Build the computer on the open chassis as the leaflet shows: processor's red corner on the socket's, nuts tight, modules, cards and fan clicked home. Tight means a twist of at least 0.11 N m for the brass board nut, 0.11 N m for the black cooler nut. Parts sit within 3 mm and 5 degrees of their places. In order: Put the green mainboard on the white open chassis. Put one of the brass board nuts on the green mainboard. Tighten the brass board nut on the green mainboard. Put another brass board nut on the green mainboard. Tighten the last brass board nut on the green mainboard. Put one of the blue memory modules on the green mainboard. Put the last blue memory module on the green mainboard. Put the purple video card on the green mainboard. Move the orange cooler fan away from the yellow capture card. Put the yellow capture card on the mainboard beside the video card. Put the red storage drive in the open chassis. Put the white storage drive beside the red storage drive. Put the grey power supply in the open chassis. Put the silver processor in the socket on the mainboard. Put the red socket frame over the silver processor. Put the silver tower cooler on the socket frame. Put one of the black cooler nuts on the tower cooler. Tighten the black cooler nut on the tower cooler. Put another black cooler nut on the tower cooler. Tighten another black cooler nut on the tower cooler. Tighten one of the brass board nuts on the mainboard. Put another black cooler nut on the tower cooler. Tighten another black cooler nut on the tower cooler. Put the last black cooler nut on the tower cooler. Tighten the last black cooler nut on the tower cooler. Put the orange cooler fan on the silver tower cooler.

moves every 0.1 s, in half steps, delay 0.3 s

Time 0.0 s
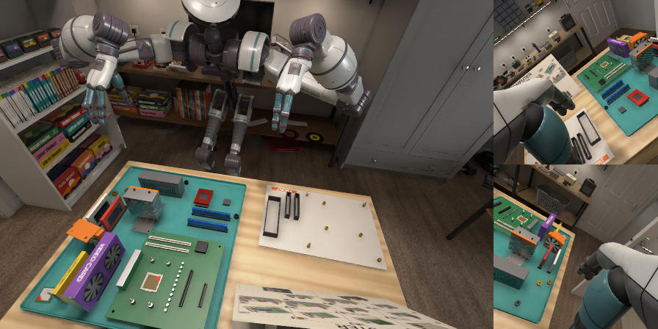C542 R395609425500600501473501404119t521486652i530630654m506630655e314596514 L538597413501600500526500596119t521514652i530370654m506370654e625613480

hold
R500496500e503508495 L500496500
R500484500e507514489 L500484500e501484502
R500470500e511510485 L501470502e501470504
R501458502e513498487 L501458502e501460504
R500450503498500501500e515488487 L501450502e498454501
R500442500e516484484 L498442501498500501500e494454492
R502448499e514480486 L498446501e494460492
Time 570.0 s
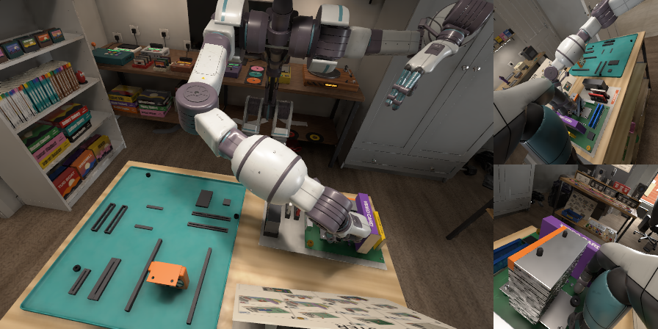C542 R586662343500599517600499503021t515529652i522587655m508555588e473587396 L634579423500600500575500567119t521512652i534373655m509371655e705564531

Rt515503501i500499500
Rt516503501
Rt516504501
Rt517504501
Rt517505501
Rt517505500
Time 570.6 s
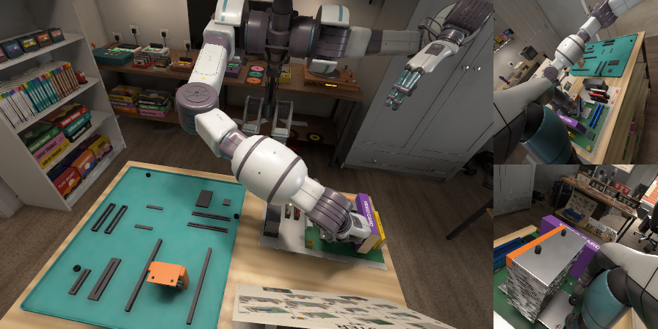C542 R586662342500599517600499503019t518529653i523583655m509554593e473587396 L634579422500600500575500567119t521512652i534373655m509371655e705564531

R503502513504504499500t518506500
R505502512507506499500t518506499
R505502509t519507499
R505502506
R506502501
R506500498t517507498
R507496502t515508498
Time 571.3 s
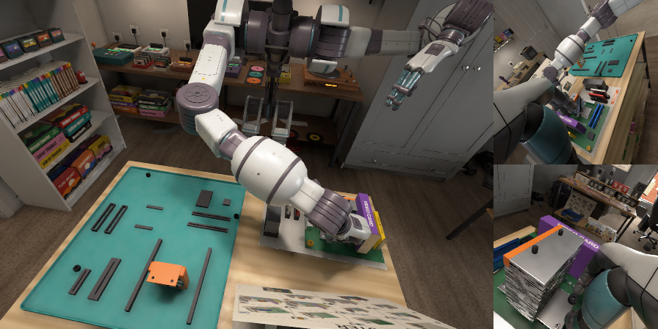C542 R585662341500598519600499502018t520531654i523583655m509554593e473587396 L634579422500600500575500567119t521512652i534373655m509371655e705564531

R505492506
R505486509t512509497
R501488504500500500500t494501500
R500492503500494500500t486496501
R498498504500486500500t486495501
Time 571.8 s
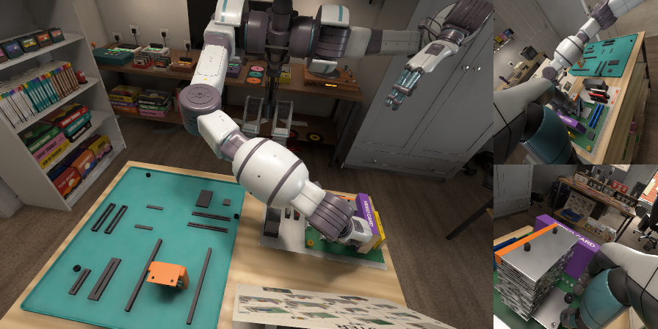C542 R586661340501598519600499502013t533535653i523583655m509554593e475588396 L634579423500600500575500567119t521512652i534373655m509371655e705564531

R497500505500482500500
R498500507500484500500t497498500
R498504504
R500508503
R500510500501498502500
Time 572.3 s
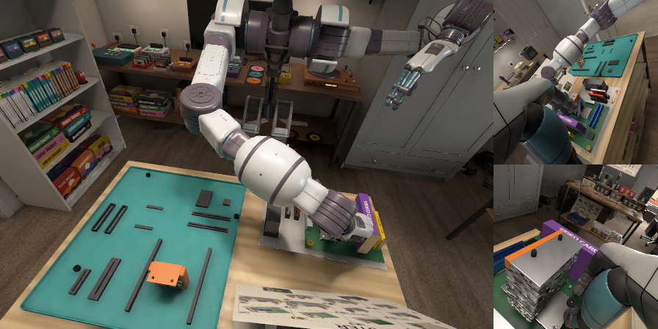C542 R586659342499598519599499510014t523534653i523583655m509554593e476588396 L634579423500600500575500567119t521512652i534373655m509371655e705564531

R500508500
Re502494499
hold
hold
hold
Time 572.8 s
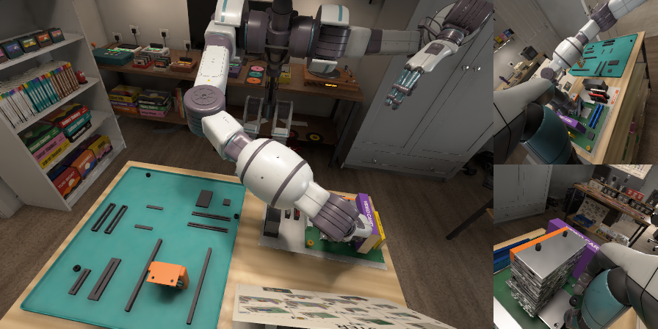C542 R586661342498598520599499515015t522533653i523583655m509554593e478589396 L634579423500600500575500567119t521512652i534373655m509371655e705564531

Rt499502500i500498500
Rt500505500i501496500
Ri501496500
Rt500504500i501495500
Rt500503500i499500500
Rt499503500i499501500
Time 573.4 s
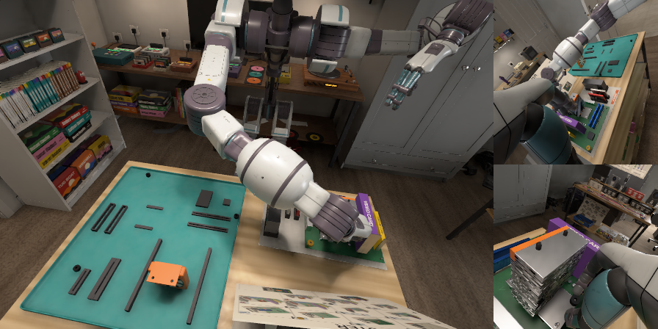C542 R586661342498598519599499514011t522536653i523581655m509554593e478588396 L634579423500600500575500567119t521512652i534373655m509371655e705564531

Rt500503500
Rt500504500
Rt500504500
Rt500504500
Rt500503500
Rt500503500
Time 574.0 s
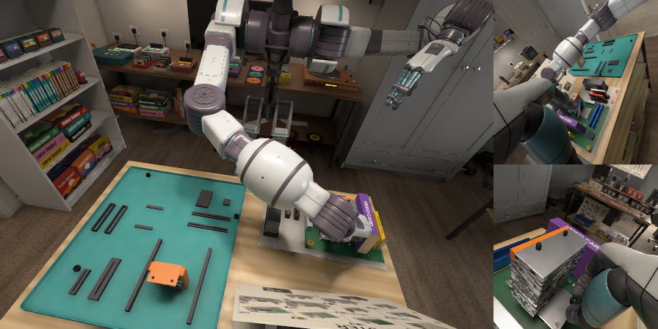C542 R586661342498598519599499514006t522541653i523581655m508554593e478588396 L634579423500600500575500567119t521512652i534373655m509371655e705564531

Rt500504500
Rt500503499i501495499
Rt501509497i502488497m500500496
Rt501515494i503482495
hold
R500502497t501513495i502486496m500500496
R500504497500502500500t501508498i501492498m500500496
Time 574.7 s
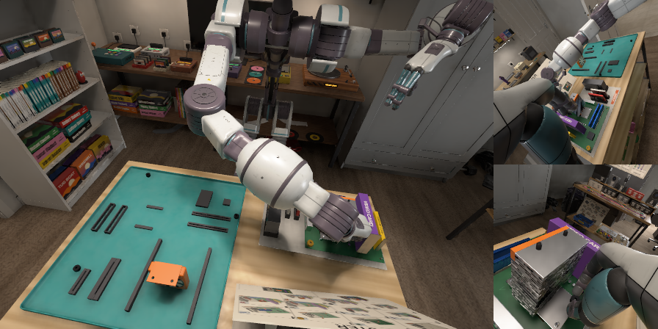C542 R585661342498598519599499514000t522546653i523579655m509554592e478588396 L634579423500600500575500567119t521512652i534373655m509371655e705564531

R500504497500508500500t501507498i501493498m500500496
R499502498500516500500t501509498i501491498m500500496
R499502498499518498500t501511496i501490497m500500496
R497502500499516498500t501513496i501488497m500500496
R497502500500510500500t502515495i502486496m500500496
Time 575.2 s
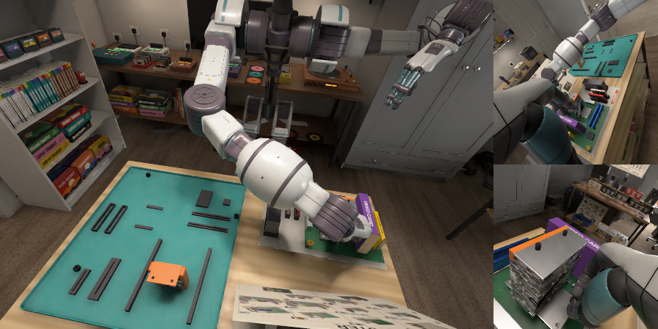C542 R586661342498598520599499512000t522546653i524578655m509555586e478588396 L634579423500600500575500567119t521512652i534373655m509371655e705564531

Rt502516494i502484495m500501497
Rt502515495
hold
R500502497500502500500
R499504498500508500500
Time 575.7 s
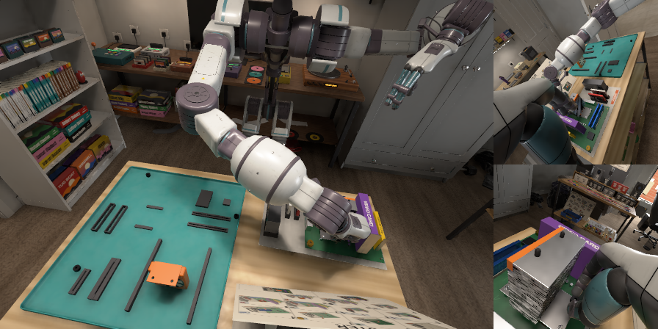C542 R585661343501598519600499501000t522547653i524578655m509555580e473588396 L634579423500600500575500567119t521512652i534373655m509371655e705564531

R499502498500516500500
R499502498500518500500
R499502498499516498500e479488500
R499502498499510498500
hold
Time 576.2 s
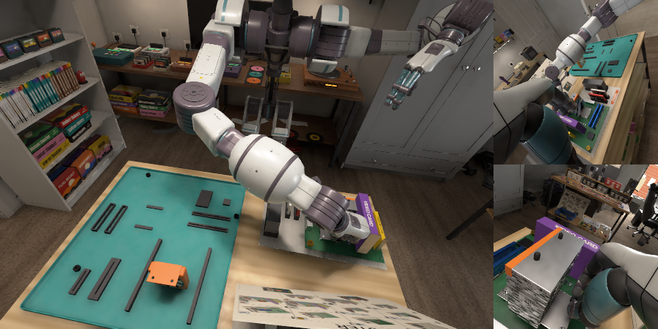C542 R586661343502598519600499494000t522547653i524578655m509556579e471587397 L634579423500600500575500567119t521512652i534373655m509371655e705564531

hold
R499502498500508500500
R499502498500516500500
R497502497500518500500
R497502497500516500500t504516494
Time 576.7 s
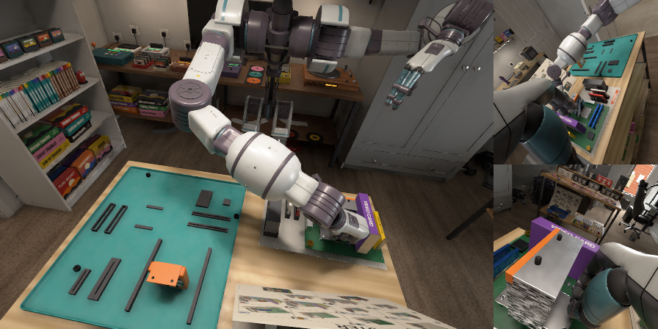C542 R586661343504598519599499486000t521547653i524578654m509556579e467585397 L635579423500600500575500567119t521512652i534373655m509371655e705564531

R499502498500510500500
hold
R500502500
hold
R500502500500502500500
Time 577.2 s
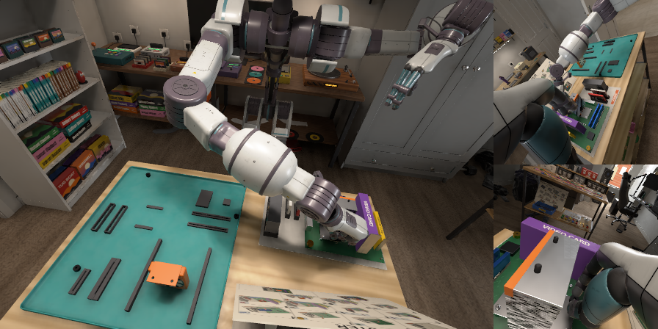C542 R585661343506598518597499475000t522547652i523578654m509556579e464583397 L634579423500600500575500567119t521512652i534373655m509371655e705564531

R500502500500508500500
R498502501500514500500
R498502501500518500500
R498502501500518500500e490472498
hold
hold
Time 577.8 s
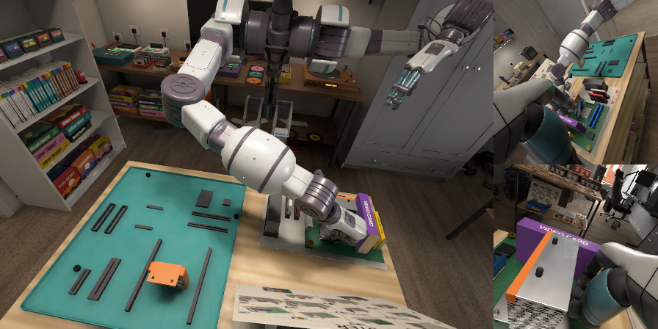C542 R585662343507598518595499468000t521548652i523578654m509556579e463582397 L634579423500600500575500567119t521512652i534373655m509371655e705564531

hold
hold
R500502500498508501500
R500502500498516501500
R500502500500518500500
R498502501500516500500
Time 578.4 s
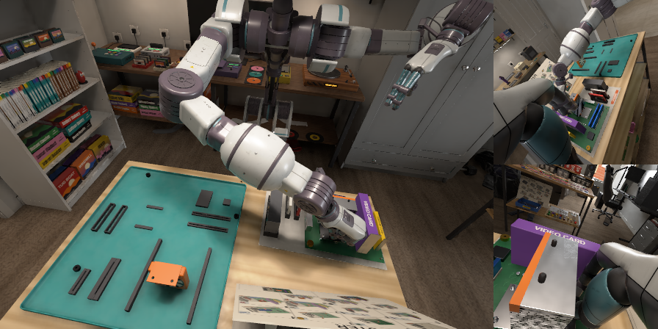C542 R585662343509598517592499461000t521548652i523578654m509556579e461578396 L634579423500600500575500567119t521512652i534373655m509371655e705564531

R500500500500510500500t504514495
hold
hold
R499502498500508500500
R498502501500516500500
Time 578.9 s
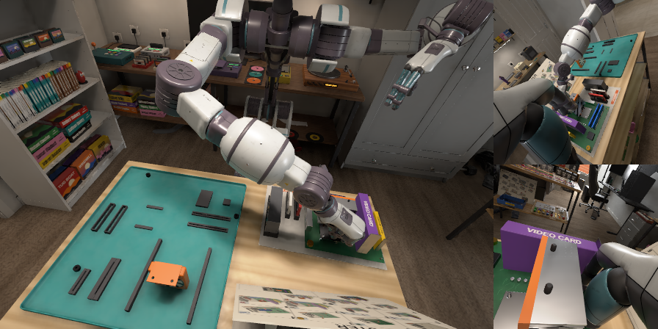C542 R585662343510598516587499450000t521547652i524578654m509556579e460573396 L634579423500600500575500567119t521512652i534373655m509371655e705564531

R498502501500518500500e505462496
R500502500500516500500
R500500500500510500500
Rt505515495
hold
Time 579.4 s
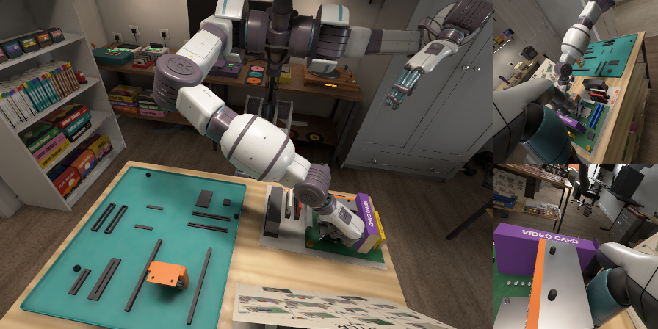C542 R585662343512598515582499442000t521547652i524578654m509556579e460568396 L634579423500600500575500567119t521512652i534373655m509371655e705564531

hold
Rt504511497i502488497
Rt501504499i500496499
Rt499500500i500501500
Rt500499500
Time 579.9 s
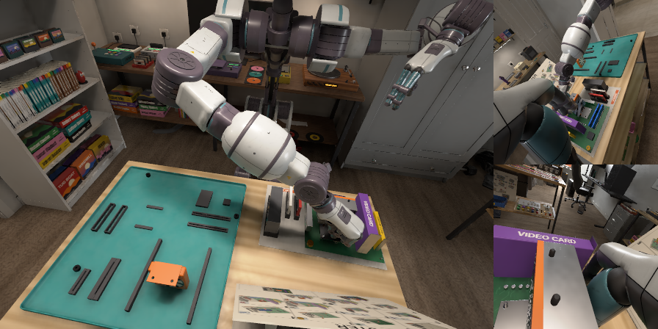C542 R585662343513598514579499439000t522547652i524577654m509556579e461566395 L634579423500600500575500567119t521512652i534373655m509371655e705564531

Ri500501500
R500502500t501499500
Rt500497500i499502500
Rt500490500i499506500m500499503
Rt500486501i499507500m500497505
Rt500485501i499504500m500499509
Rt500487501i500501500m500500508
Rt500490500i500498500m500500504
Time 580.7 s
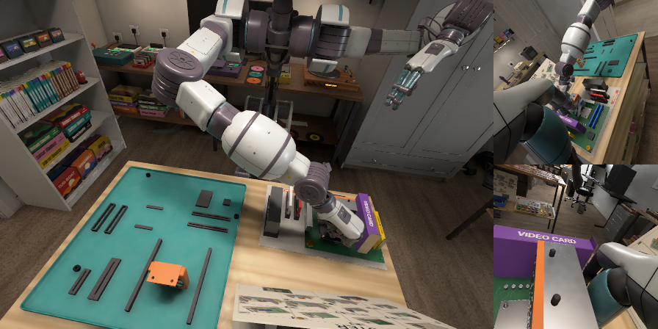C542 R585662343513598514579499439007t521542652i523583655m509555580e461566395 L634579423500600500575500567119t521512652i534373655m509371655e705564531

Ri500497500m500500503
R500502500500496500500t500495501m500500503
R500500500499488498500t500498501
R499500498499478498500t500500501i500499500m500501503
R499500498498470501500t500502501
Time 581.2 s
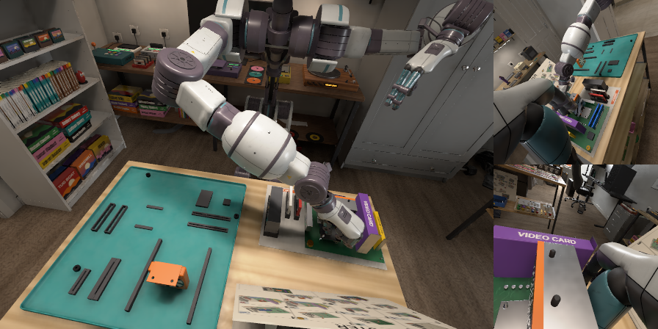C542 R585661343512598514579499439021t521528652i523584655m509553589e461566395 L634579423500600500575500567119t521512652i534373655m509371655e705564531

R500500497498468501500t500503500
R503500497498468501500t499504500e513540503
R503500497500466500500t499504500
R503498497500466500500t499504500
R502500499502466499500
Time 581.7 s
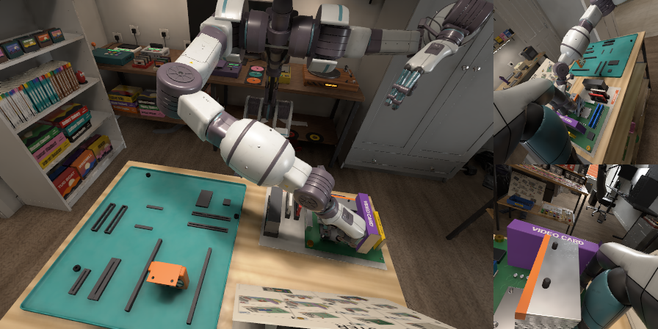C542 R585661343508598516591499459020t522528654i523583655m509554592e461575396 L634579423500600500575500567119t521512652i534373655m509371655e705564531

R502500499501466502500e534522497
R502502499501468502500
R503500497501468502500
R500502497503466500500
R503504500503468500500
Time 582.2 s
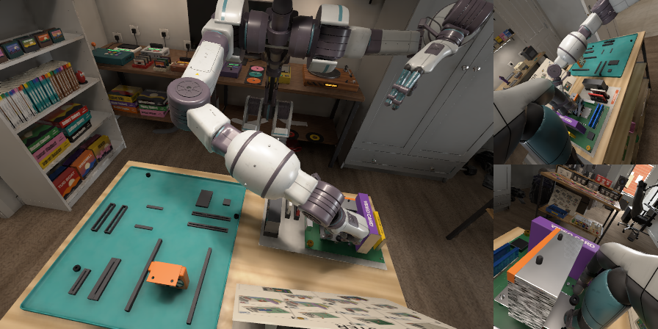C542 R585661343503598517600499490016t521533654i523583655m509554593e467584396 L634579423500600500575500567119t521512652i534373655m509371655e705564531

R503504500501482502500
R502502499501494502500
hold
Rt500501499
Rt500503499i500498500
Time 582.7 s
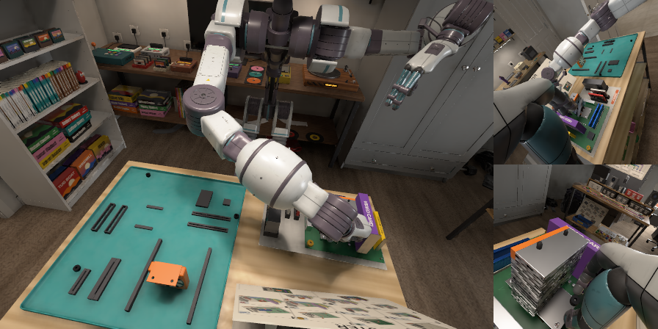C542 R586661342499598519599498514016t521533654i523583655m509554593e477589396 L635579423500600500575500567119t521512652i534373655m509371655e705564531

R500500500t500505500i501495500
Ri501495500
Ri501495500
Rt500505500i500499500
Rt500505500
Rt500505500
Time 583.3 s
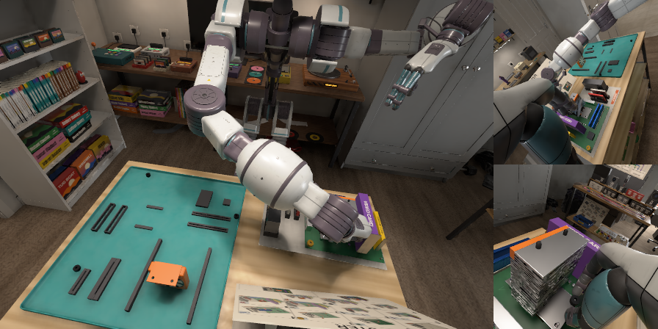C542 R586661342499598520599498514010t522537653i524579655m509554593e478589396 L635579423500600500575500567119t521512652i534373655m509371655e705564531

Rt500505500
Rt500505500
Rt500505500
Rt500505500
Rt499501499i500497499
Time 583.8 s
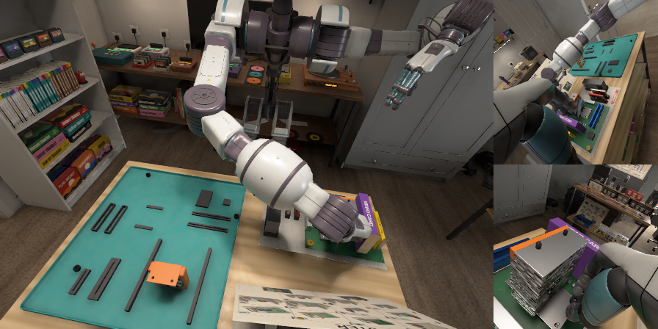C542 R586661342499598520599498514003t522543654i523579655m509554593e478589396 L634579423500600500575500567119t521512652i534373655m509371655e705564531

Rt500507497i501491498m500500499
Rt501513495i502484496m500499496
Rt502517494i503481494
R499500498m500500496
R499502498500502500500t502517494m500500496
R499502498498508501500m500500496e492490499
R499502498498516501500m500500496e479488500
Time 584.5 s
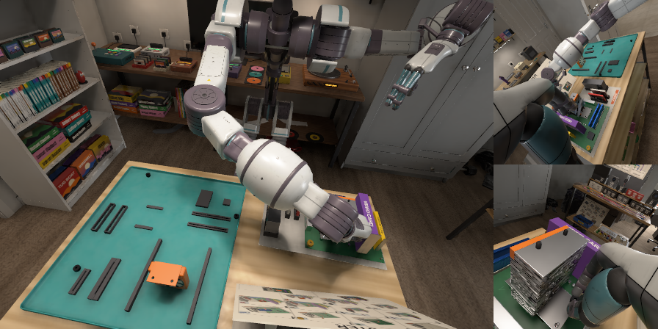C542 R586661342499598520599498514000t522547653i523577655m509554590e478589396 L635579423500600500575500567119t521512652i534373655m509371655e705564531

R499502498500522500500
R497502500502522499500m500500496
R496502498500522500500
R497502497500522500500m500500496
R496502498499522498500
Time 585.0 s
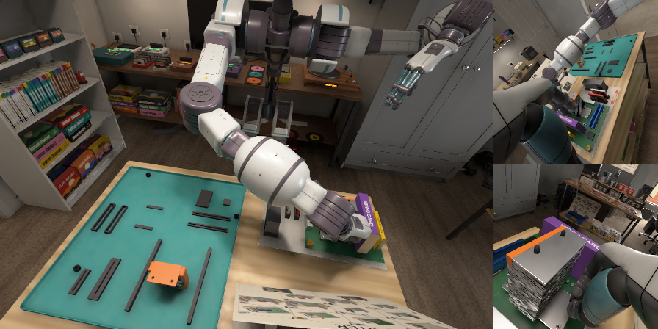C542 R586661342500598519600499504000t521547653i524577655m509554584e474587396 L634579423500600500575500567119t521512652i534373655m509371655e705564531

R497502500499522498500e472482500
R499502498499522498500t505516495m500502499
R497502497500524500500
R497502497500524500500
R497502497500522500500
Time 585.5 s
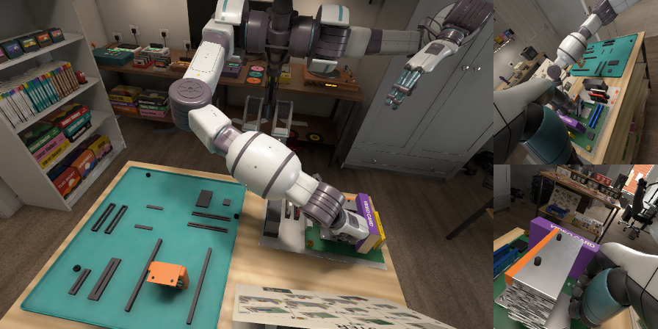C542 R586661343504598519599499485000t519547653i524577655m509554580e467584396 L635579423500600500575500567119t521512652i534373655m509371655e705564531

R496502498499522498500
R496502498499522498500t506517494i502484495e485468497
R496502498500522500500
R496502498500524500500
R499502498499524498500
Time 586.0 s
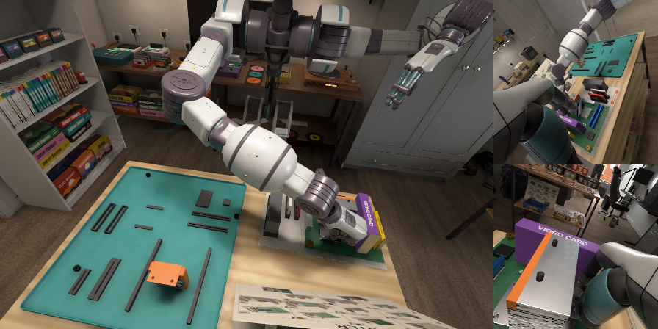C542 R585661343507598518594499465000t519547653i524577655m509556579e463579396 L635579423500600500575500567119t521512652i534373655m509371655e705564531

R497502497499522498500t507517494
R497502500500522500500
R497502500500522500500
Rt505514495i502485495e509468498
R504500505500504500500t505516495i502483495
